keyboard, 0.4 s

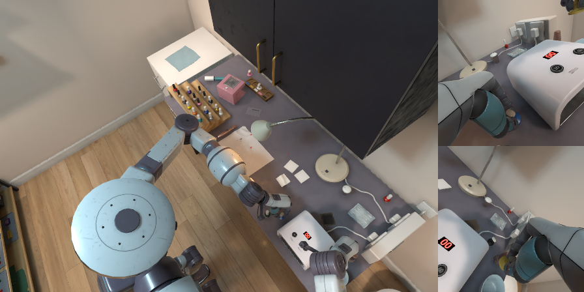R 284 1169 172, 9 99 -14, 79 1 61, 0, tips 22 44 153, 25 70 155, 9 55 78. L 94 1315 387, 6 98 -20, -95 0 -31, 0, tips 21 -42 153, 25 -69 155, 9 -54 84. Base. Camera 1339, -13 85 51, 99 16 0

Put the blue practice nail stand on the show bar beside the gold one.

R> a28 s19 L> a1 r38 middle 0 0 -2
